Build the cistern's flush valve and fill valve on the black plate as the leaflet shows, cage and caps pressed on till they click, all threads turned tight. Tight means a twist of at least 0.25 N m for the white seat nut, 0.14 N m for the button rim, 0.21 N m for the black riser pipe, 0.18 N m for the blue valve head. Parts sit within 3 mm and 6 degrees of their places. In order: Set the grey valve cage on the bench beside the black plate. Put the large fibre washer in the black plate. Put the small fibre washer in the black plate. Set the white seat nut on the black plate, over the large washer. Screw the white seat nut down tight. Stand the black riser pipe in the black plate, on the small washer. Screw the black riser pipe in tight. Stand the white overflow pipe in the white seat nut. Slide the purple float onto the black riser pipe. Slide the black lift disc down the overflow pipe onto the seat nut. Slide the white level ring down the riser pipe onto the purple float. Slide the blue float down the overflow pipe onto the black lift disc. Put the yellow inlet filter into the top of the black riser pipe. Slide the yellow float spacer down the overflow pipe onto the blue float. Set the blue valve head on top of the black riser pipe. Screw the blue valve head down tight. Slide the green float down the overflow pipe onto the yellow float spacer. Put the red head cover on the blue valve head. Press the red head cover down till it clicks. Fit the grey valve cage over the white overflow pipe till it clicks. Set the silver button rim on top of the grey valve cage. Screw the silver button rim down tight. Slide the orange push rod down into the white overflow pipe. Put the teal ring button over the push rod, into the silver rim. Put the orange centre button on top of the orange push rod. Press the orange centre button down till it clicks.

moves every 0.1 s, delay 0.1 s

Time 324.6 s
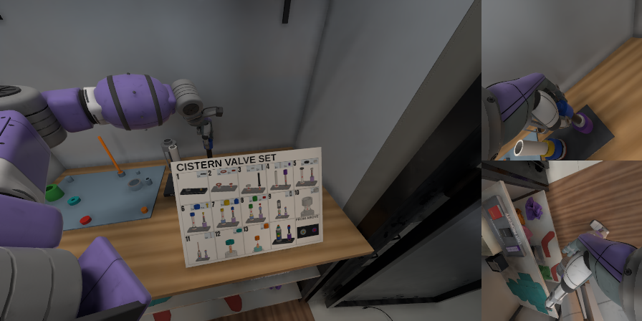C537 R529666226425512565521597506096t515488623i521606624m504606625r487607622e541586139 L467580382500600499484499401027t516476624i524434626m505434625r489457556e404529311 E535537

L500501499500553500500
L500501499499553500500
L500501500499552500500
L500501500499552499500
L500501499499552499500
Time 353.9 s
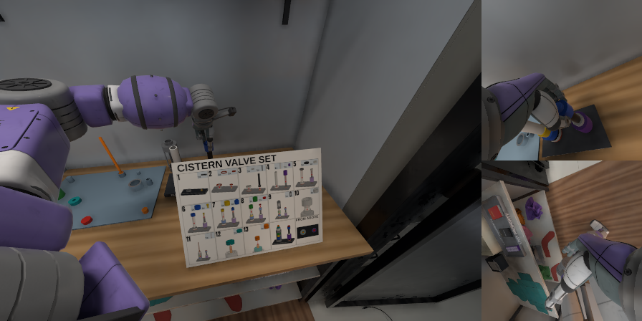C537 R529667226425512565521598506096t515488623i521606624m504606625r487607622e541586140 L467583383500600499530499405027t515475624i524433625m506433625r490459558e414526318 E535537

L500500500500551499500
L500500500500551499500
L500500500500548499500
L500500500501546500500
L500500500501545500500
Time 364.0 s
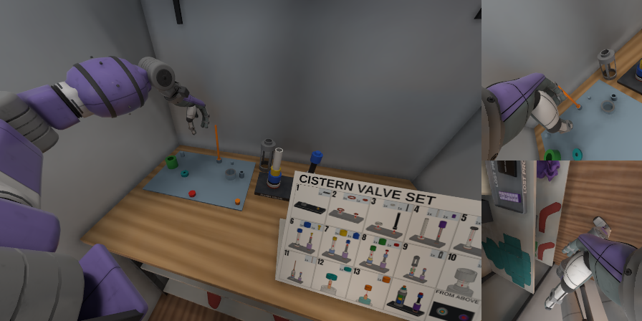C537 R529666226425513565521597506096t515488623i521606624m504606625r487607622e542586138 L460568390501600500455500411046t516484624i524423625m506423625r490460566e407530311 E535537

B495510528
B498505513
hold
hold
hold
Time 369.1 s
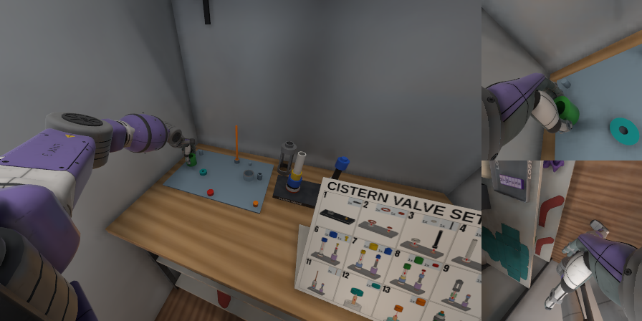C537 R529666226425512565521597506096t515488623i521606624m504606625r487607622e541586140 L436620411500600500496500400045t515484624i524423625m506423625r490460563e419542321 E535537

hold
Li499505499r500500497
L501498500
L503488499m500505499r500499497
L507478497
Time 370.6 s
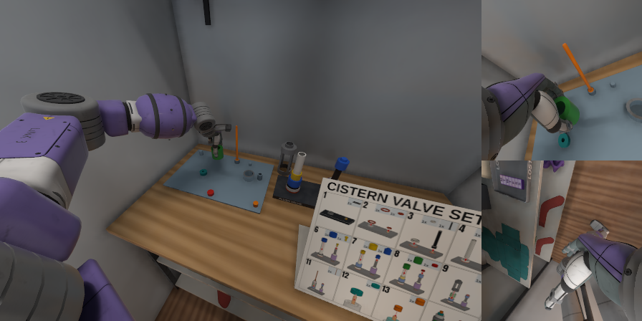C537 R529667226425512565521597506096t515488623i521606624m504606625r487607622e541586140 L475598396500600500496500400045t515484625i524424625m506424625r489457556e419532321 E535537

L549481481
L548481481e527489511
L549481481e529486510
L548481481
L547482481
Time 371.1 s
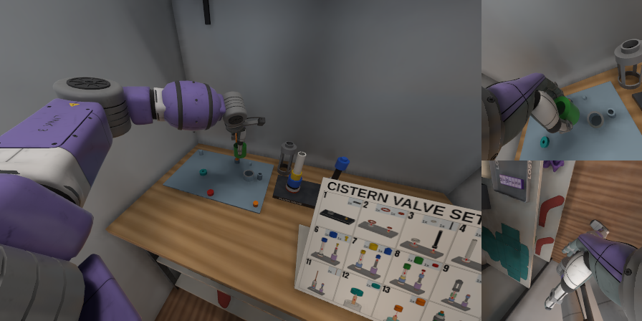C537 R529666226425512565521598506096t515488623i521606624m504606625r487607622e541586140 L500587386500600500496500400045t515484625i524424625m506424625r489457556e431527327 E535537

L548482481
L548482481e537488505
L548481481
L548481481
L547483481
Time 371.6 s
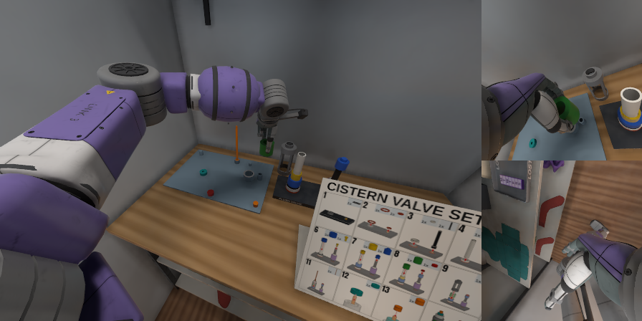C537 R529667226425512565521597506096t515488623i521606624m504606625r487607622e541586140 L525578376500600500496500400045t515484625i524424625m506424625r489457556e450522330 E535537

L543483483
L538484484t500489499e536491496
L529488488500499500500e528492495
L522492491e522493495
L513494495e512497497
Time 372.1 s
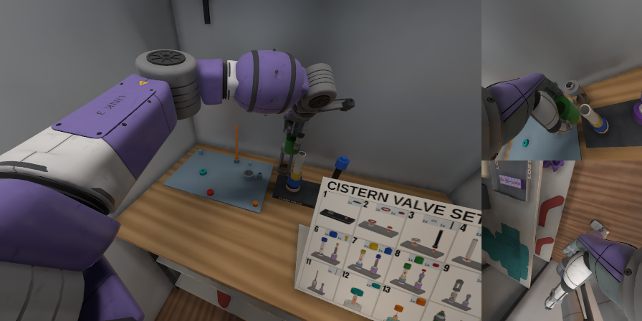C537 R529666226425512565521597506096t515488623i521606624m504606625r487607622e541586140 L545570368499600500497500400045t515484625i524424625m506424625r489457556e468518329 E535537

Le504499499
hold
hold
hold
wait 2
L503502500500500495500
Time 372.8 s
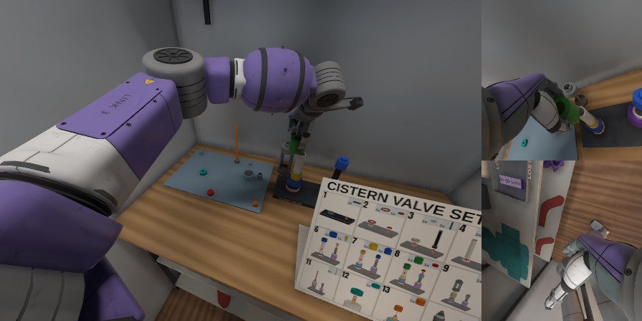C537 R529666226425512565521598506096t515488623i521606624m504606625r487607622e541586140 L547570367500600500497500400045t515484625i524424625m506424625r489457556e472517328 E535537

L506504500500500490500
L507505500499500488500
L506504499499500489500
L504503499500500493500
hold
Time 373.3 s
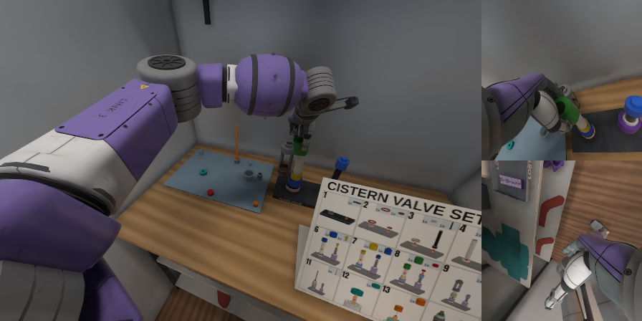C537 R529666226425512565521597506096t515488623i521606624m504606625r487607622e541586140 L550571367514599499497500400045t515484625i524424625m506424625r489457556e468520329 E535537

hold
hold
L500501500
L500502500499500501500
L501504500
L502504500
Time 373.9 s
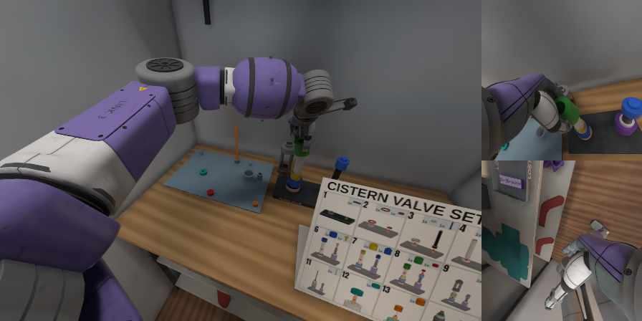C537 R529666226425512565521597506096t515488623i521606624m504606625r487607622e541586140 L550572367516599499497500400045t515484625i524424625m506424625r489457556e467520329 E535537

L502504500500500501500
L502504500500500503500
L503505499500500506500
L505505499501500509500
L505505500501500510500
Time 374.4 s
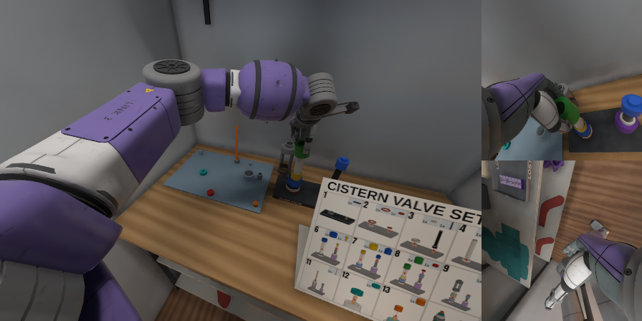C537 R529666226425512565521597506096t515488623i521606624m504606625r487607622e541586140 L552574367512599499497499400045t515484625i524424625m506424625r489457556e470521329 E535537

L503504500500500507500
L502503500500500505500
L501503500500500504500
hold
L501501500500500501500
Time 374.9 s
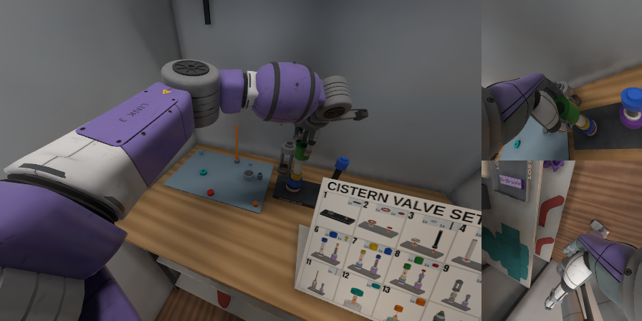C537 R529666226425512565521597506096t515488623i521606624m504606625r487607622e541586140 L553576367499600499497499400045t515484625i524424625m506424625r489457556e478521327 E535537

hold
hold
hold
L500511500
L500524500
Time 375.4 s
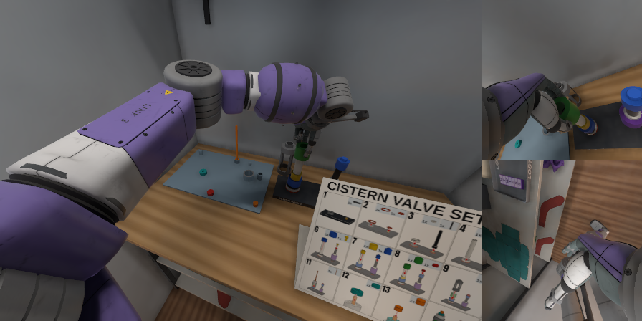C537 R529666226425512565521597506096t515488623i521606624m504606625r487607622e541586140 L553577367498600499497499400045t515484625i524424625m506424625r489457556e479521327 E535537

L500534500e502513501
L500535501
L500529500
L499522500
L500511500
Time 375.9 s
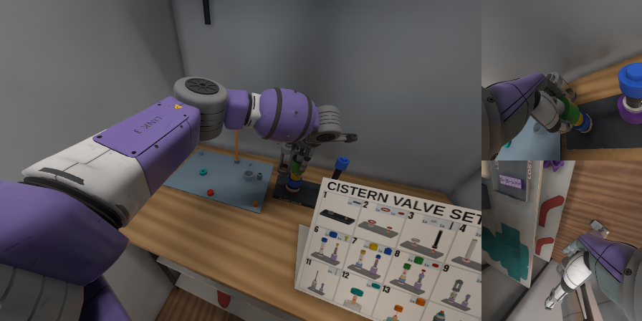C537 R529666226425512565521597506096t515488623i521606624m504606625r487607622e541586140 L553592367498600499497499400045t515484625i524424625m506424625r489457556e480528327 E535537

L500504500
hold
hold
L500500500500501500500t500495500i500502500m500503500
Lt501500500i500501500m500501500
Lt500501500i500499500m500499500
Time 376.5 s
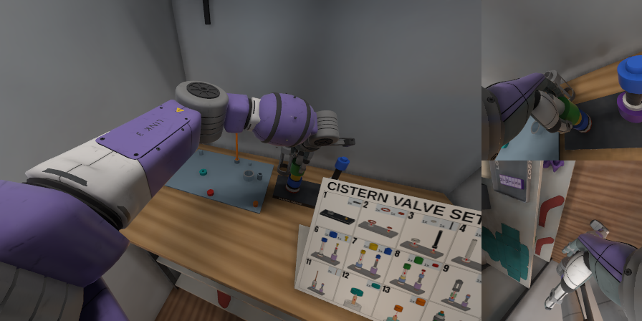C537 R529666226425512565521597506096t515488623i521606624m504606625r487607622e541586140 L553594367498600499496499400046t515485625i524424625m506423626r489457556e480530327 E535537

Lt500501500i500498500m500498500
Lt500502500i500497500m500497500
Lt500503500i500497500m500497500
Lt500506500i500493500m500493500r500501504
Lr501502506
Lr501503507
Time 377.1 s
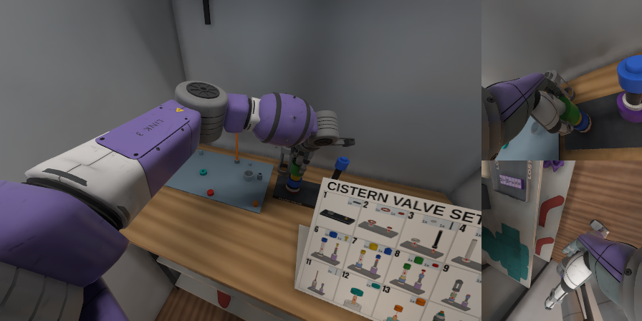C537 R529666226425512565521597506096t515488623i521606624m504606625r487607622e541586140 L553594367498600499496499400055t515489625i524419625m506419626r489458557e480530327 E535537

L498496500t500496500i500505500m500505500r501501507
L494487500t500496500i500505500m500505500
L485484499500499500500i500505500m500505500
L471492498500495500500t500496500i500502500m500503500
L457503498500492500500e466496507
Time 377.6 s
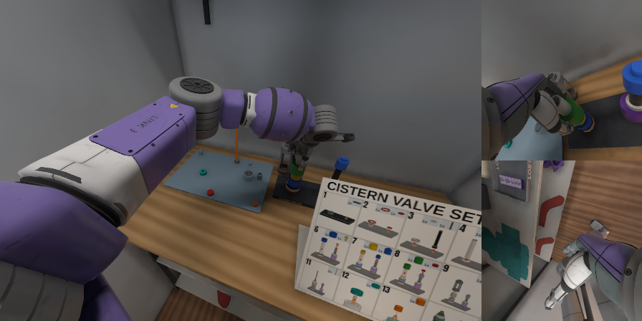C537 R529666226425512565521598506096t515488623i521606624m504606625r487607622e541586140 L550590367498600500497499400053t515488625i524420625m506420626r490460566e476527328 E535537

L450508498500490500500t500501500e461497506
L447510497500488500500t500496499i499503500m500503499r500500499e459499504
L446512497500487500500t500499500i500501500m500500499r499500500e460502502
L447512497500486500500e461503500
L448512497500486500500i500499500m500499500e462505498
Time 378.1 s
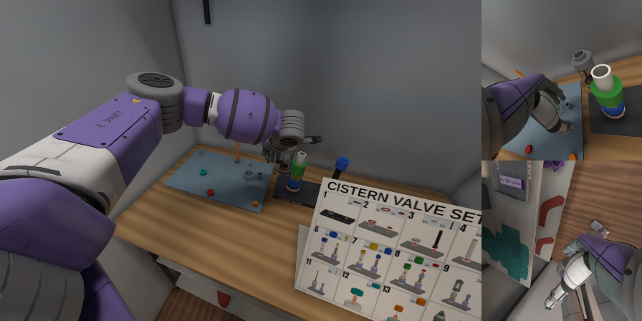C537 R529666226425512565521597506096t515488623i521606624m504606625r487607622e541586140 L525594365499600500515500401046t515484624i524423625m506423625r490459566e456526331 E535537

L447511497500486500500e462505496
L447511498500486500500e463505494
L447512498499486500500e462506492
L447511497499486500500r501500500e463506490
L448511497500487501500e463506488
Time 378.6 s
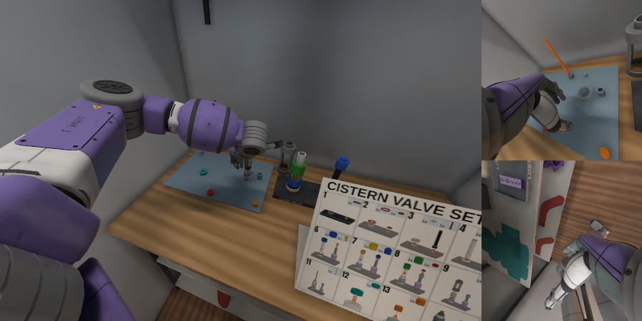C537 R529666226425512565521597506096t515488623i521606624m504606625r487607622e541586140 L497600364500600500540500408048t515485625i524422625m506422625r489459566e436529328 E535537

L447511497500487501500e463506486
L450513497500489500500e467507485
L458517498500491500500
L469520498500493500500
L483523499500495501500
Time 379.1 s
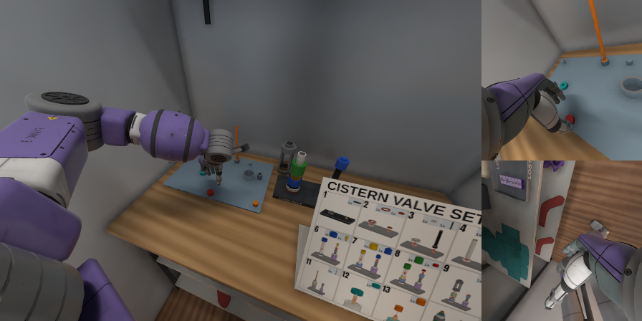C537 R529666226425512565521597506096t515488623i521606624m504606625r487607622e542586140 L472606362501600500558500418048t515485625i524422625m506422625r490459566e418533321 E535537

L493519500
L499510500
hold
hold
hold
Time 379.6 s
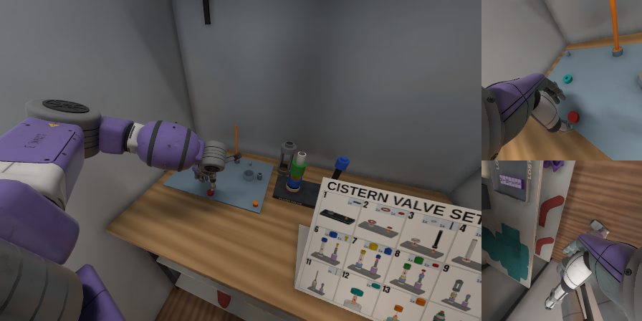C537 R529666226425512565521597506096t515488623i521606624m504606625r487607622e541586140 L467613362500600500561500421048t515485625i524422625m506422625r490459566e417535320 E535537

hold
L501508500500499500500t500495499i500505500m500504500
L501515500t500494499
L501521500m500504501
L501522500t500497500m500501500
L501519499t500493499i500503499m500503499r500500498
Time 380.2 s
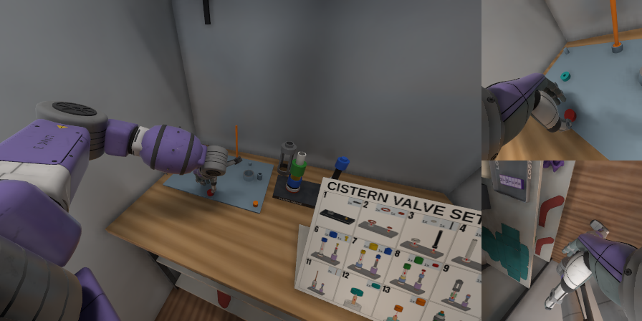C537 R529666226425512565521597506096t515488623i521606624m504606625r487607622e541586140 L468618362500600500562500421039t515480624i524427625m506426625r490459566e419537321 E535537

L500514500t500501500i500501500m500501500r500501500
L500507500t500497500i500503500m500503500r500500499e504500502
Lt500503501i500499501m500500501r500500501
L500500500500500499500i500499500
hold
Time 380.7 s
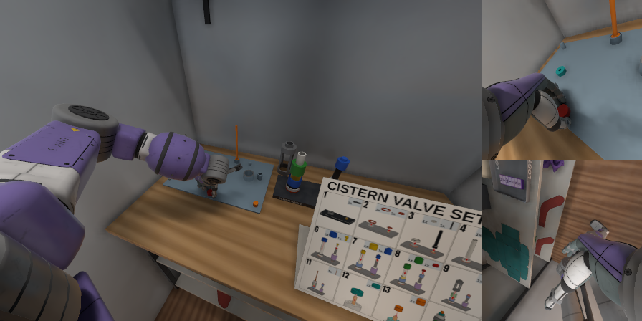C537 R529666226425512565521597506096t515488623i521606624m504606625r487607622e541586140 L468625362500600500562500421033t515477624i524429625m506429625r490460565e421539323 E535537

hold
Lt500497500i500503500m500503500
Lt500494500i500505500m500505500
Lm500505500
Lt500495500i500505500m500505500
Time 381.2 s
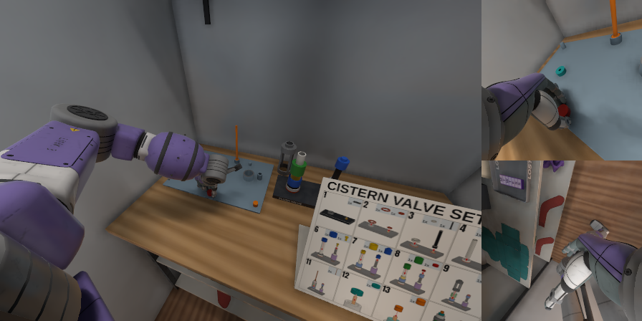C537 R529666226425512565521597506096t515488623i521606624m504606625r487607622e541586140 L468625362501600500562500422029t515475625i524431625m506432625r490460566e421539322 E535537

Lt500495500i500505500m500505500
Lt500498500i500505500m500503500
Lt500500499i500505500m500500499
Lt500495499i500501500m500503499
Lt500490497i500502499m500504498r500500498
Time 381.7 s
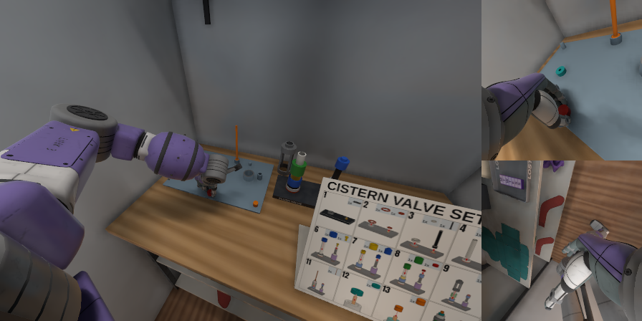C537 R529666226425512565521597506096t515488623i521606624m504606625r487607622e541586140 L468625362501600500562500422024t515474625i524437626m506434625r490460566e421539322 E535537

Lt501490498i500501499m500504499r500500497
Lt500493499
Li499502499r500500497
Lr500500497
hold
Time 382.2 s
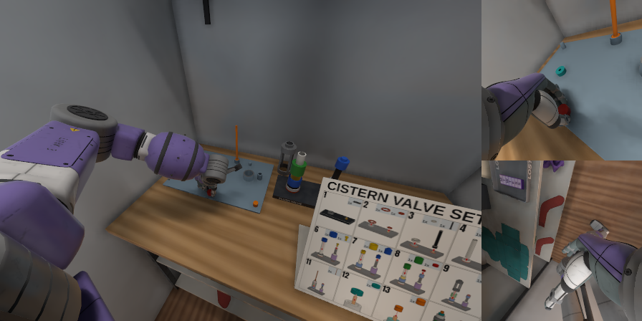C537 R529666226425512565521597506096t515488623i521606624m504606625r487607622e541586140 L468625362501600500562500422022t515472625i524436625m506435626r490459562e421539322 E535537

Lr499499498
L500498500
L500487500t501493498r500499499
L500474500r500499499
L500462500i500503499
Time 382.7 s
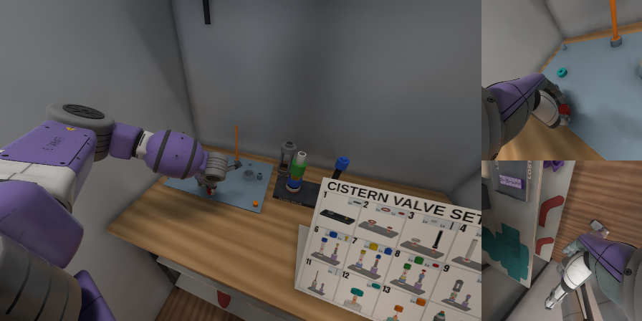C537 R529666226425512565521597506096t515488623i521606624m504606625r487607622e541586139 L468621362500600500562500421022t515472625i524435625m506435626r490458559e420538322 E535537

L500453500m500505498
L500448500r500500499e488483493
L500449500
L500455500r500500499
L500465500
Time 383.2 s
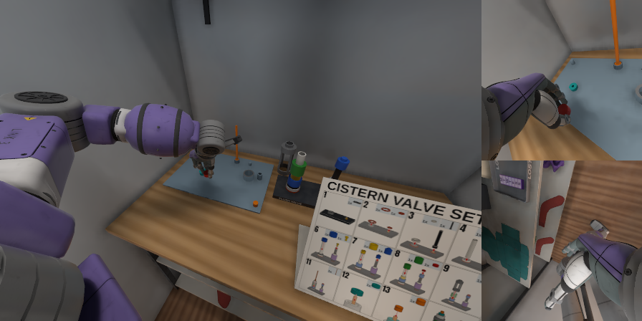C537 R529666226425512565521598506096t515488623i521606624m504606625r487607622e541586140 L468597362501600500562500421022t516472624i524436625m506435625r490458558e414531318 E535537

L500479500
hold
hold
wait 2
B500499499
B502496495
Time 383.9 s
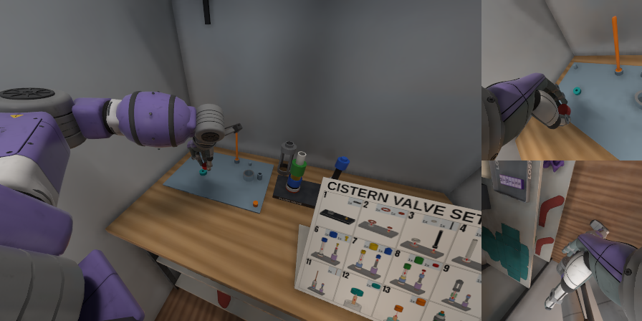C537 R529666226425512565521597506096t515488623i521606624m504606625r487607622e541586140 L468590362501600500562500421022t516472624i524436625m506435625r490458558e413529317 E535537

B505489487
B509481477
L503499500 B512474468
B515469462
B515467459
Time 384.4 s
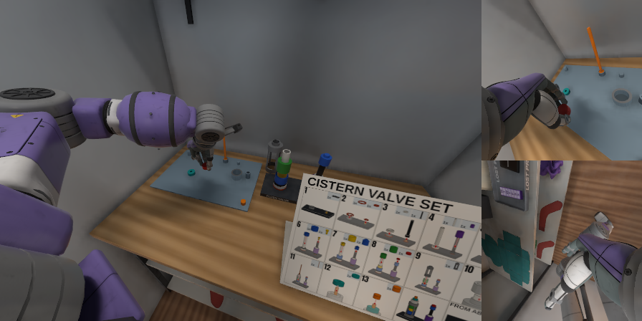C537 R529666226425513565522597506096t515488623i521606624m504606625r487607622e542586139 L468590362501600500562500421022t516472624i524436625m506435625r490458558e413529317 E535537

B516466457
B515466458
B514469462
B511475469
B508482477
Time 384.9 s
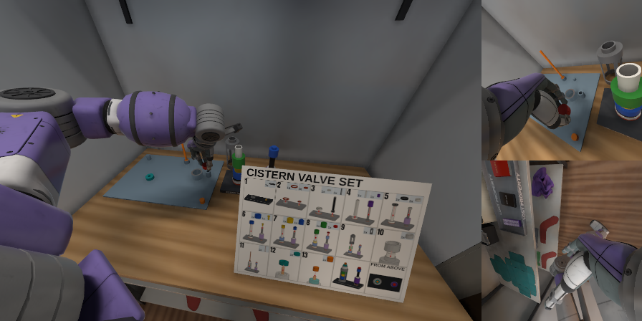C537 R529666226425512565521598506096t515488623i521606624m504606625r487607622e541586139 L468589362500600500562500422022t516472624i524436625m506435625r490458558e412529317 E535537

B505490488
hold
hold
hold
hold
